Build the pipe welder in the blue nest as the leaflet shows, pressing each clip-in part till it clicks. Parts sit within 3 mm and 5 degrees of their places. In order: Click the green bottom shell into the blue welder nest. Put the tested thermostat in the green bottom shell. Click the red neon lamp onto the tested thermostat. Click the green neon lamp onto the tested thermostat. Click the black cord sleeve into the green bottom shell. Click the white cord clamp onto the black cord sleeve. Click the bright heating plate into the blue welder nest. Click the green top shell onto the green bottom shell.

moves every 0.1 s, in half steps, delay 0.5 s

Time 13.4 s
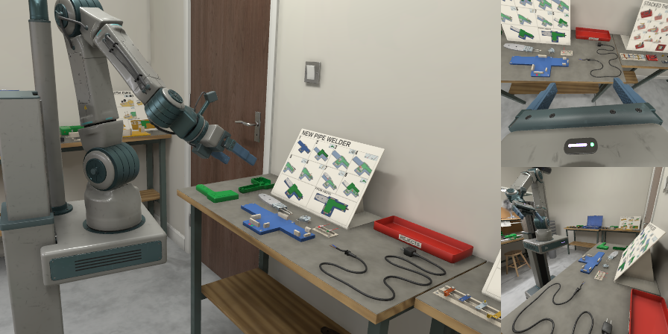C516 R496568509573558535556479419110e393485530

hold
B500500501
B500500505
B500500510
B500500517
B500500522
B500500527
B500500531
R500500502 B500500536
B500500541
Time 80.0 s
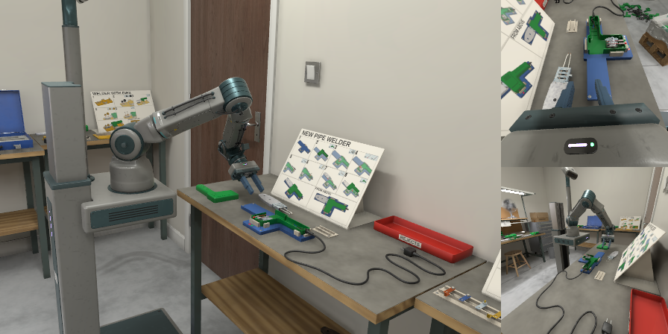C516 R512629635550559436421500439040e488538603

R561502601500496498504
R567500597e491554568
R569500595e487558566
R573502589e481564572
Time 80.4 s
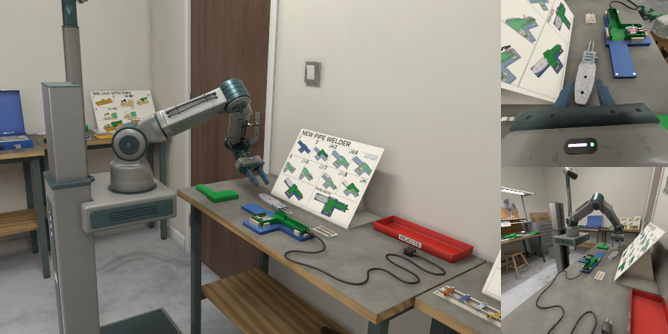C516 R518629659551558436422500437044e487541625

R571504583500496498500e475568576
R553512559e479562560
R534518534500496498503
R516514512
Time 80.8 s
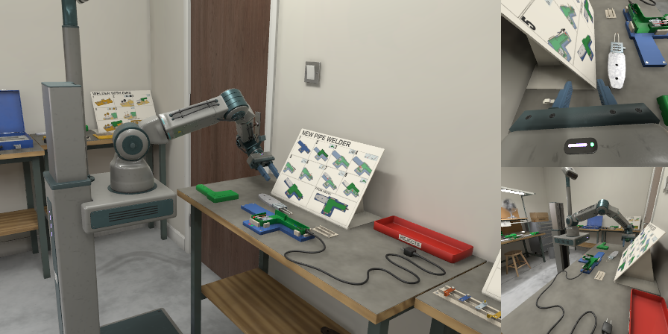C516 R531629679552558437423500436048e485550640

hold
hold
R502498500
R502500500
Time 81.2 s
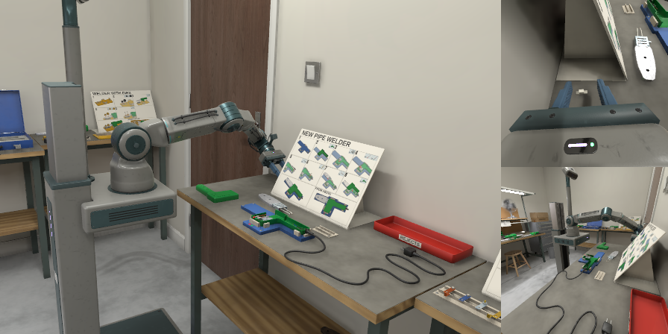C516 R544631694552557437423499436049e481564655

hold
hold
hold
R504510494500500500477
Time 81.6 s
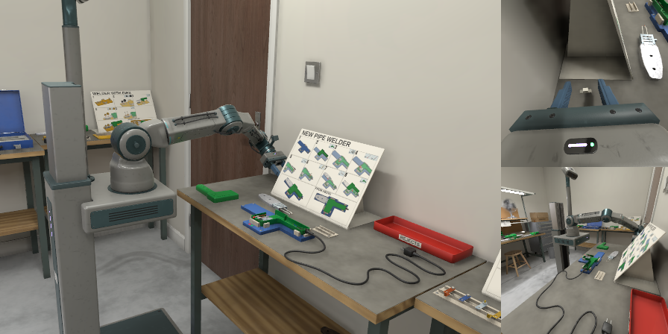C516 R545632695553557438424500435051e480567657

R508522488500498500473
R508532488
R504530494
R500520498
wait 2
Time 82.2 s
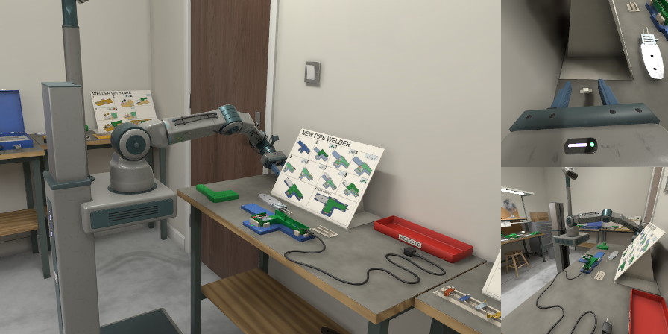C516 R546633694554557438424500435033e481568656

hold
hold
R500498500500500500476
hold
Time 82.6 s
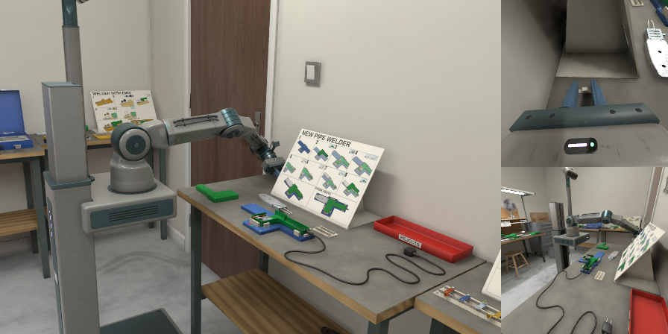C516 R546639693554557438425500434024e481570656

hold
hold
hold
hold
R500484500
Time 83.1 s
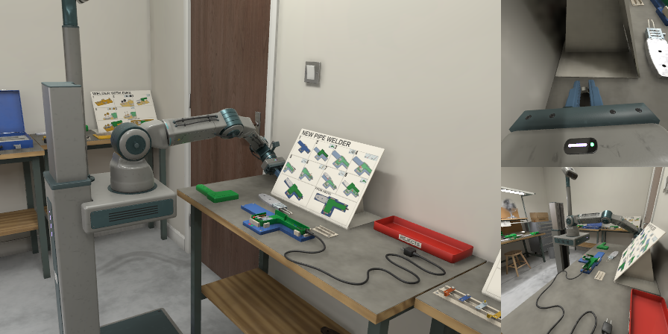C516 R546638693554557438425500434011e481570656

R500466500
R500440500
R500422498
R498408496
R496404494
R494402488
R490406480500502500500
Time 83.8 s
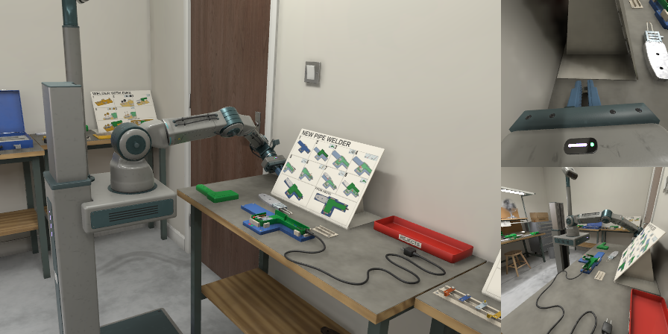C516 R546634693554557438425500434011e481565655

R477426456
R465450434e499418440
R457474411500504502500e497418428
R455490399500506502500
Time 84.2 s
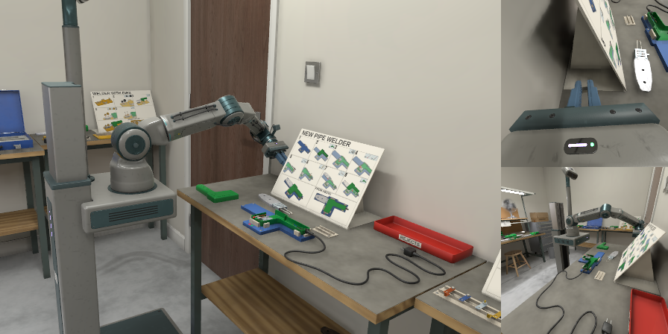C516 R546615692554557439425500434011e480552651

R457500393
R461502394500504502500
R465502392500504502500
R473502392500504502500e487454424
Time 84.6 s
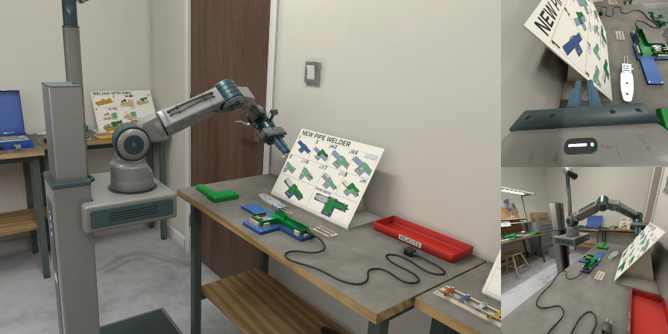C516 R540601682554557438425501434011e479536639

R479502388500506502500e485460424
R485500388e479462426
R491500388500504500500e475462428
R497500388500504500500e473466432
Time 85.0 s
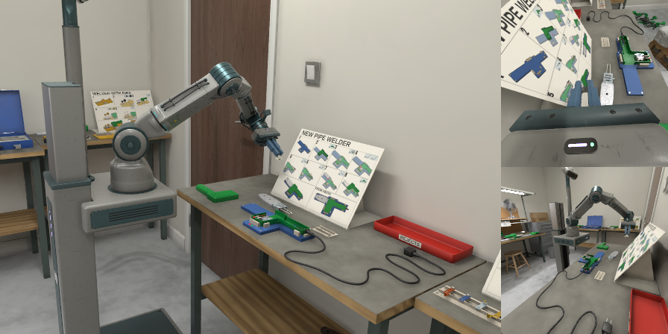C516 R531600661552557437423500436011e477523623

R503500388e473470434
R509500390500504502500e471474438
R515500390e473478442
R521500392500504500500e475484444
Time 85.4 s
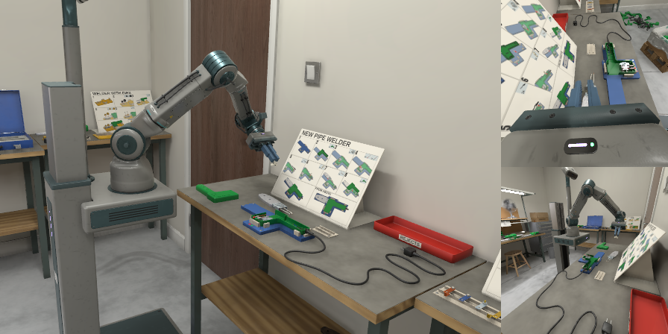C516 R527601638550557435421500438011e472514607

R529500392e477488446
R533500394500504500500e481494450
R539500396e485498452
R541502400500502500500e491504454
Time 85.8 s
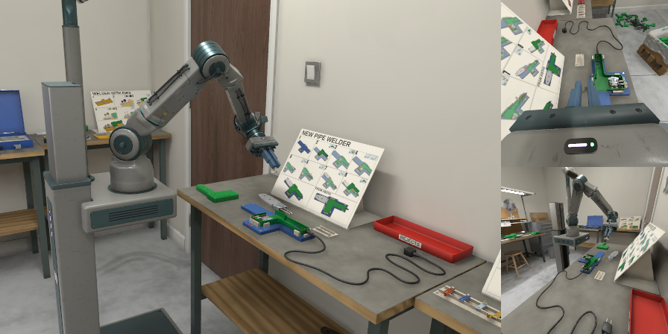C516 R528601614548558434420499440011e466509594

R539522412500502500500e506518458
R535544430e522534464
R525568456e538546474
R512582478e546554483
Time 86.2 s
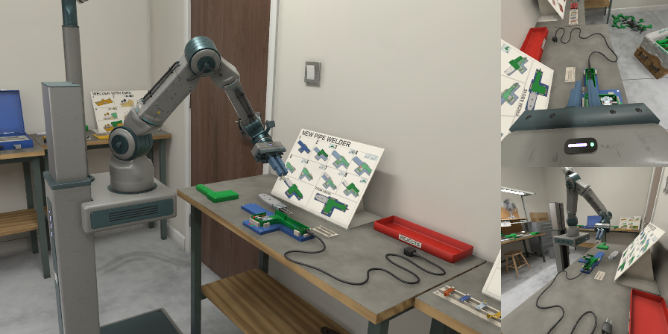C516 R534601592547558433418499442011e462507583

R504586492e548562483
R502582496e544564481
R500564498e534552486
R500546500
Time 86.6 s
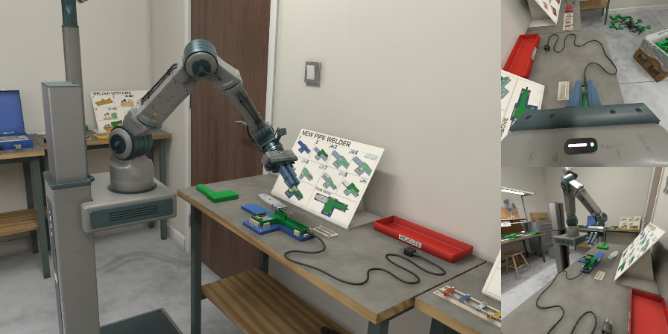C516 R541607575546558432418499443011e466513575

R500524500
hold
hold
hold
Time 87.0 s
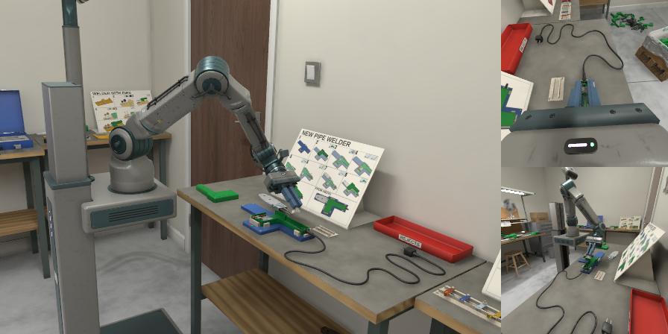C516 R543624572546557432418499443011e475525572

hold
hold
hold
hold
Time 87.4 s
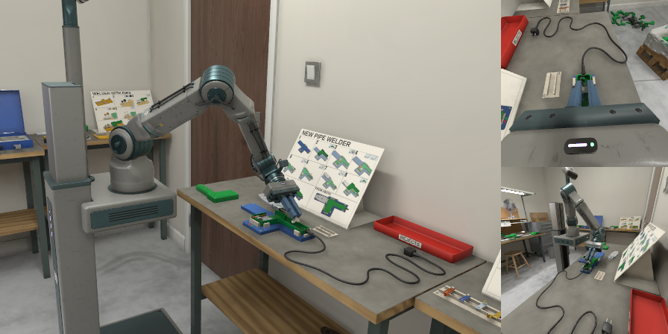C516 R543628572546557432418499443011e476528572

hold
R506502492
R514502486500502500500
R514504486
R508504492
R504506496
R502506498
R500508500
R498508500
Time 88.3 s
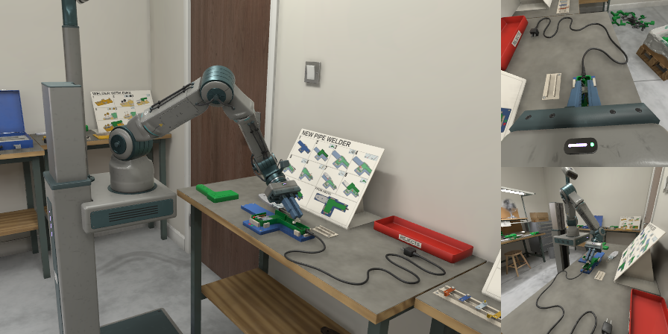C516 R544629571546557432417499444011e477529571

hold
R500504500
hold
R500500500
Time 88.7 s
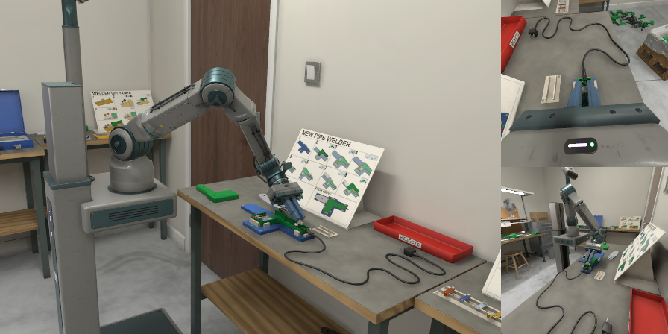C516 R545630570545557432417499444011e477530571

hold
hold
hold
R500506500
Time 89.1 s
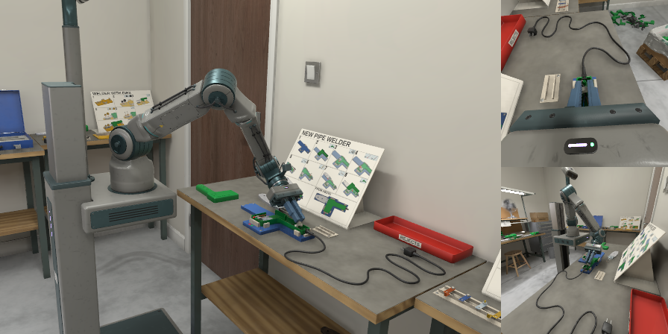C516 R545631570546557432417499444011e478530571

R500514500
R500518500
R498516500
hold
R498516500
R498514500
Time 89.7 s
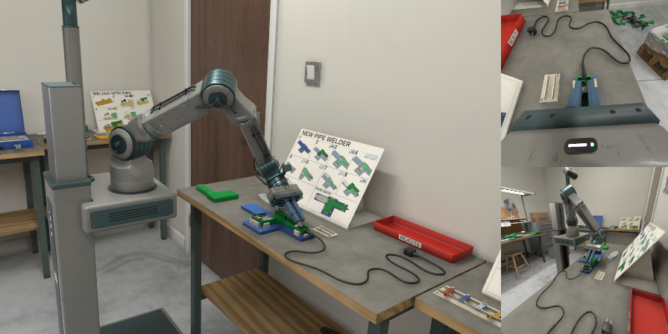C516 R545632570545557432417499444011e478530571

hold
hold
R498506500
R498500500
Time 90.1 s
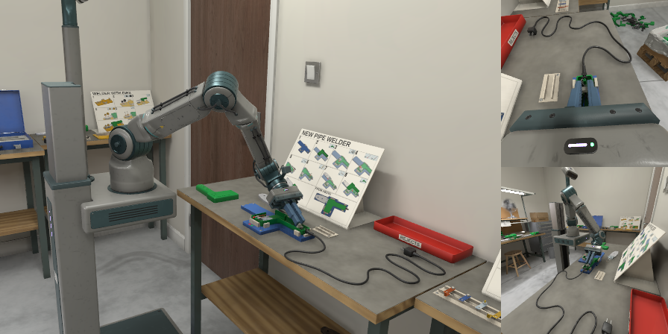C516 R545633570546556431417500444011e479532571

hold
hold
hold
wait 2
R498498502500500500510
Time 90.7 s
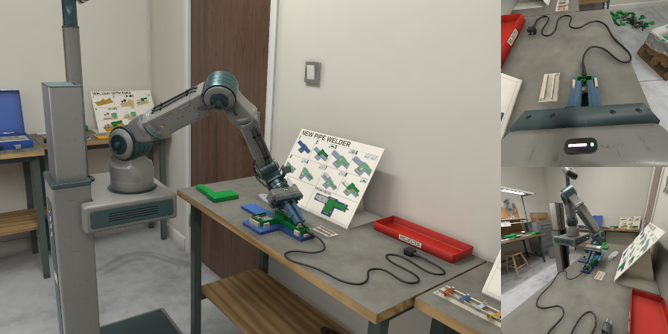C516 R545633570546557432417500444011e478531571

R498498502500500500509
R500498500
hold
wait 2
R498488506
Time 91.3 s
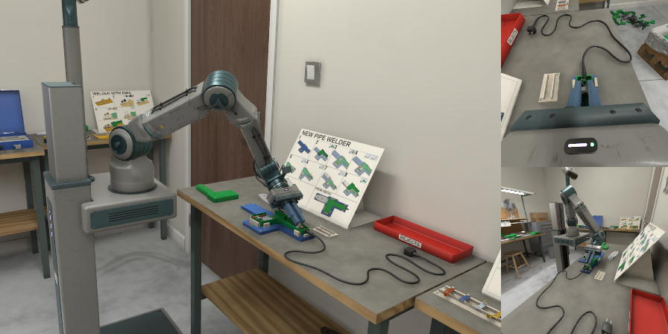C516 R545633570546557432417500444021e478531571

R496478514500500500509
R487480544500502500500e502490518
R481490574500504500509e514500534
R475496594500506502500e521508548
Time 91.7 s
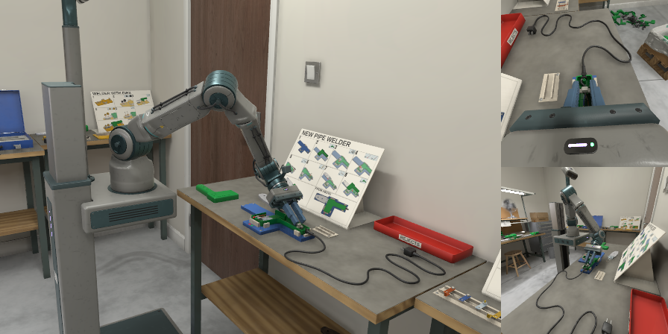C516 R545633570546557432417500444020e478531571

R473498602500506502509e523510556
R471500602500506500500e523514560
R471500604500506500510e523516564
R471500604500506500500e521518566
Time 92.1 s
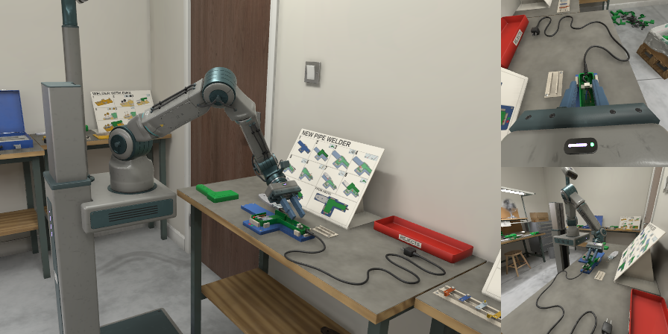C516 R543629578545557432417500445038e479529575

R471500604500506500509e519520568
R471500604500506500500e517522568
R473498604502506500509
R473502602500506500500
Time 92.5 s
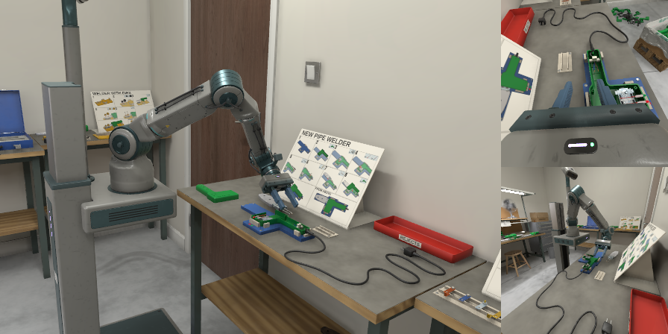C516 R537629600542558430414500448057e484532587

R473504602500506500507
R473510598500504500500e509534570
R475516586502504500500
R483524558
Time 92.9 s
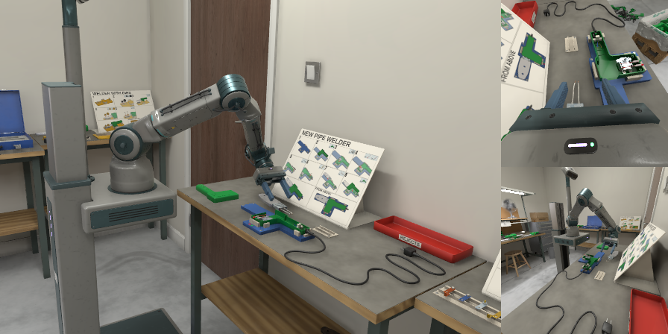C516 R532629619539558429412500452075e487535598

R492524532500502500500
R496516512
R500506502500500500503
hold
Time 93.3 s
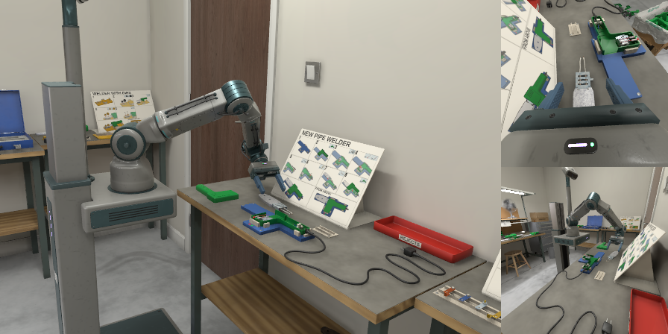C516 R526631642536559428411500455082e489543617

R500500498
hold
hold
hold
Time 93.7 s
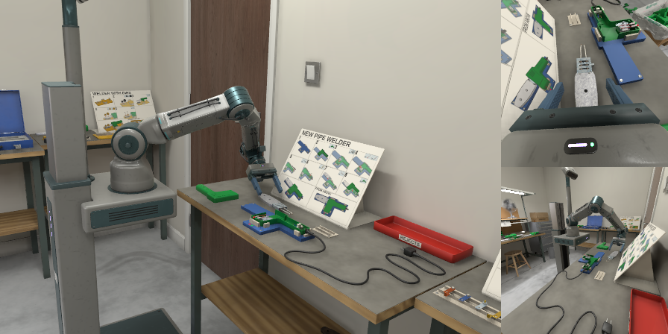C516 R525634646535559427410500456085e490546621

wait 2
R504512492500500500486
R506524484500500500483
R506534484
R502532492
R502522498
